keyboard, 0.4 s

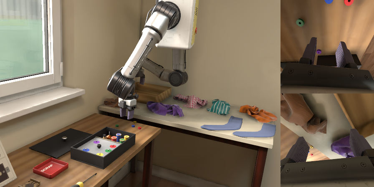R -3 440 1904, 0 100 0, 79 1 61, 94. L -46 543 1513, 0 100 0, 77 0 -64, 46. Base. Camera 638, 2 26 97, 100 -6 0

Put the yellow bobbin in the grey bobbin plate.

L> d31 f11 w82 q9
